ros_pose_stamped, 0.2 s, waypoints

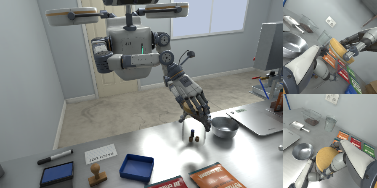R 544 132 178, -5 32 -95, 99 14 -1, 96, tips 15 -13 123, 21 101 125, 4 102 126, -12 103 122, -27 87 110. L 546 117 103, 69 -72 -10, -72 -69 -8, 94, tips 13 3 124, 21 -108 119, 4 -103 126, -12 -105 122, -28 -106 101. Camera 1068 -239 526, -88 24 -42, 29 96 -6
right_pose: {position: {x: 0.5435, y: 0.1315, z: 0.1781}, orientation: {x: -0.648, y: -0.744, z: -0.104, w: 0.126}}
right_gripper: {position: 0.0960}
right_thumb: {thumb_x: 0.0146, thumb_y: -0.0132, thumb_z: 0.1226}
right_index: {index_x: 0.0208, index_y: 0.1013, index_z: 0.1255}
right_middle: {middle_x: 0.0041, middle_y: 0.1023, middle_z: 0.1255}
right_ring: {ring_x: -0.0123, ring_y: 0.1028, ring_z: 0.1216}
right_little: {little_x: -0.0269, little_y: 0.0875, little_z: 0.1097}
left_pose: {position: {x: 0.5458, y: 0.1168, z: 0.1034}, orientation: {x: 0.670, y: -0.317, z: 0.628, w: 0.237}}
left_gripper: {position: 0.0936}
left_thumb: {thumb_x: 0.0134, thumb_y: 0.0029, thumb_z: 0.1244}
left_index: {index_x: 0.0210, index_y: -0.1084, index_z: 0.1191}
left_middle: {middle_x: 0.0038, middle_y: -0.1030, middle_z: 0.1255}
left_ring: {ring_x: -0.0124, ring_y: -0.1048, ring_z: 0.1224}
left_little: {little_x: -0.0275, little_y: -0.1061, little_z: 0.1008}

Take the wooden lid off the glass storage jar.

right_pose: {position: {x: 0.5438, y: 0.1317, z: 0.1778}, orientation: {x: -0.648, y: -0.744, z: -0.104, w: 0.126}}
right_gripper: {position: 0.0847}
right_thumb: {thumb_x: 0.0147, thumb_y: -0.0124, thumb_z: 0.1236}
right_index: {index_x: 0.0208, index_y: 0.1028, index_z: 0.1254}
right_middle: {middle_x: 0.0041, middle_y: 0.0979, middle_z: 0.1255}
right_ring: {ring_x: -0.0123, ring_y: 0.0978, ring_z: 0.1216}
right_little: {little_x: -0.0278, little_y: 0.0859, little_z: 0.1092}
left_pose: {position: {x: 0.5464, y: 0.1168, z: 0.1029}, orientation: {x: 0.671, y: -0.316, z: 0.628, w: 0.238}}
left_gripper: {position: 0.0790}
left_thumb: {thumb_x: 0.0114, thumb_y: -0.0281, thumb_z: 0.1244}
left_index: {index_x: 0.0200, index_y: -0.1013, index_z: 0.1215}
left_middle: {middle_x: 0.0052, middle_y: -0.0827, middle_z: 0.1253}
left_ring: {ring_x: -0.0125, ring_y: -0.1008, ring_z: 0.1234}
left_little: {little_x: -0.0268, little_y: -0.1037, little_z: 0.1021}
